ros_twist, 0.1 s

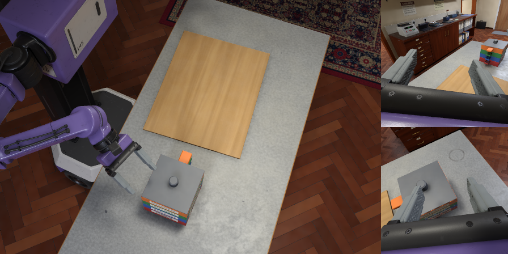R 507 -360 1036, 77 -19 -61, -23 -97 0, 78. L 460 287 1146, 73 -68 -7, -66 -69 -28, 94. Base. Camera 762 -656 2101, -17 41 -89, 90 43 3

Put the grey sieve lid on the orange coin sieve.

right_twist: {linear: {x: -0.064, y: -0.075, z: 0.042}, angular: {x: 0.00, y: 0.00, z: 0.00}}
right_gripper: {position: 0.078}
left_twist: {linear: {x: 0.000, y: 0.000, z: 0.000}, angular: {x: 0.00, y: 0.00, z: 0.00}}
left_gripper: {position: 0.094}
cmd_vel: {linear: {x: 0.000, y: 0.000}, angular: {z: 0.00}}
